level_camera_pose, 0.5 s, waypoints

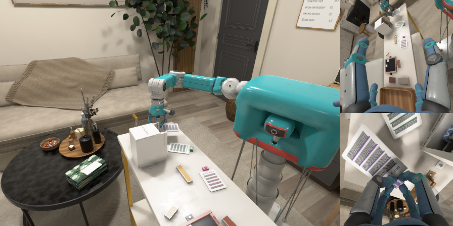R -51 526 823, 1 100 0, -99 1 -13, 9, tips 0 -7 121, 15 0 122, 0 16 122, -16 0 122. L 435 250 381, -67 61 42, 56 5 83, 126, tips 0 73 123, 73 0 123, 0 -73 123, -73 0 123. Base. Camera 599, 1 48 88, 100 -1 0
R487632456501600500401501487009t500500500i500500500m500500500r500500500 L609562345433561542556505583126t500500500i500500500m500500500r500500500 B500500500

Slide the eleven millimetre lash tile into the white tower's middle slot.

R498626456504600497419505558000t500523481i465500472m500465473r534500474
